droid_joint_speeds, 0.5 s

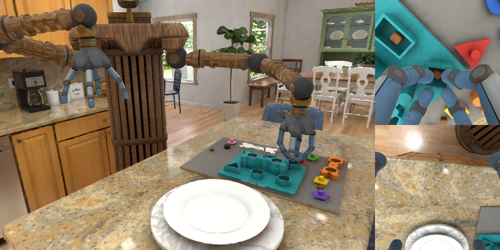R joints 47 104 -75 117 109 -96 -17, 570 -146 352, 0 0 -100, 0 100 0, 195, tips 0 -110 179, 109 0 179, 0 109 179, -109 0 179. L joints 67 87 -98 75 90 -81 -37, 713 622 82, 0 -1 -100, -70 71 0, 25, tips 0 22 178, 22 0 178, 0 -22 178, -22 0 179. Torso joints 401. Base. Camera 1590 7 543, -93 18 -31, 20 98 -3

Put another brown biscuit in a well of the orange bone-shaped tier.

[0.00, -0.01, -0.01, 0.00, -0.01, 0.01, 0.00, 0.00, 0.000, 0.000, 0.000, 0.000, 0.000, 0.000, 0.000, 0.000, 0.000, 0.000, 0.000, 0.000, 0.01, 0.06, 0.05, 0.02, 0.04, -0.06, 0.00, 0.86, 0.000, 0.002, 0.002, 0.000, 0.000, 0.000, 0.000, 0.000, 0.000, 0.000, 0.000, 0.000, 0.008, 0.000, 0.000, 0.000]
